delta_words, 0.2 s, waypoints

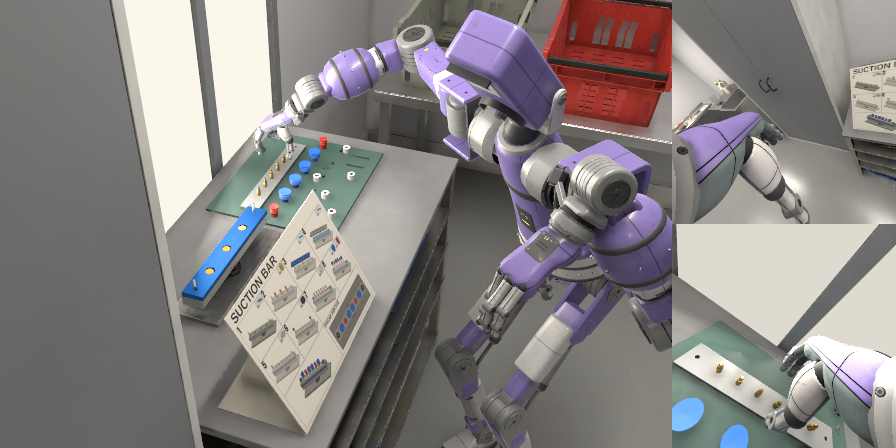R -169 1159 1790, 0 100 0, -94 0 34, 64, tips 15 7 124, 24 86 125, 7 87 125, -10 40 66. L 264 812 832, 0 100 0, 87 0 49, 96, tips 15 12 123, 21 -106 124, 4 -106 125, -13 -107 122. Base. Camera 2033, 0 62 79, 100 0 0

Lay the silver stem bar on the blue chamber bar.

R right 1 down 22 away 7 tipaway 0 close 1t500500500i500500500m500500500r500500499 L left 1 tipaway 0 B500500500
